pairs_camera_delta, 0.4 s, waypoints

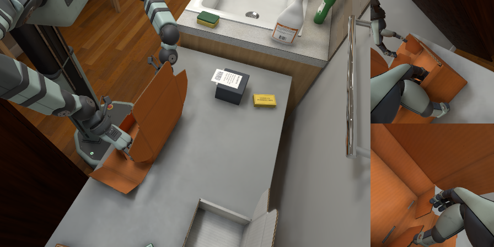R -197 83 761, 1 55 83, 88 39 -27, 64, tips 8 -1 104, 18 75 105, 3 76 105, -11 76 102. L -120 -84 928, -2 54 84, 46 -75 48, 51, tips 12 -9 104, 18 -73 105, 3 -72 105, -11 -70 102. Base. Camera 773, 0 -54 -84

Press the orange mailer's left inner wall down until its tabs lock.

R: position x=+0 y=-2 z=+9 rotation rx=-0.2 ry=+0.8 rz=+0.4 grip=-36 thumb thumb_x=+5 thumb_y=+27 thumb_z=-1 index index_x=+0 index_y=-14 index_z=-1 middle middle_x=+0 middle_y=-9 middle_z=-1 ring ring_x=+0 ring_y=-1 ring_z=+0 | L: position x=+0 y=+0 z=+0 grip=-1 thumb thumb_x=+0 thumb_y=+0 thumb_z=+0 index index_x=+0 index_y=+0 index_z=+0 middle middle_x=+0 middle_y=+1 middle_z=+0 ring ring_x=+0 ring_y=+1 ring_z=+0 | base forward=+0 left=+0 turn_left=+0.0
